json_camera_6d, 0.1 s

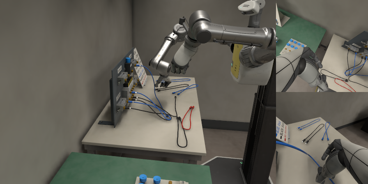R 151 -39 1772, -48 66 58, 77 -1 64, 12, tips 16 30 122, 18 71 124, 7 47 80, -11 43 71. L 194 -110 1069, 24 35 90, 66 -74 11, 12, tips 16 -30 122, 18 -71 123, 6 -47 80, -11 -43 71. Base. Camera 759, 0 -93 -37
{"right": {"position": [0.151, -0.039, 1.772], "rotation": [-0.428, -0.752, 0.501, 0.768, -0.010, 0.640], "gripper": 0.012, "thumb": [0.016, 0.030, 0.122], "index": [0.018, 0.071, 0.124], "middle": [0.007, 0.047, 0.080], "ring": [-0.011, 0.043, 0.071]}, "left": {"position": [0.194, -0.110, 1.069], "rotation": [-0.707, -0.574, 0.414, 0.664, -0.740, 0.107], "gripper": 0.012, "thumb": [0.016, -0.030, 0.122], "index": [0.018, -0.071, 0.123], "middle": [0.006, -0.047, 0.080], "ring": [-0.011, -0.043, 0.071]}, "base": [0.000, 0.000, 0.000]}

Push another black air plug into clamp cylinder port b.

{"right": {"position": [0.197, -0.040, 1.794], "rotation": [-0.266, -0.791, 0.551, 0.902, -0.002, 0.432], "gripper": 0.013, "thumb": [0.016, 0.030, 0.123], "index": [0.018, 0.071, 0.124], "middle": [0.007, 0.047, 0.080], "ring": [-0.011, 0.043, 0.071]}, "left": {"position": [0.194, -0.110, 1.069], "rotation": [-0.706, -0.573, 0.415, 0.664, -0.740, 0.109], "gripper": 0.012, "thumb": [0.016, -0.030, 0.122], "index": [0.018, -0.070, 0.123], "middle": [0.006, -0.047, 0.080], "ring": [-0.011, -0.043, 0.071]}, "base": [0.000, 0.000, 0.000]}
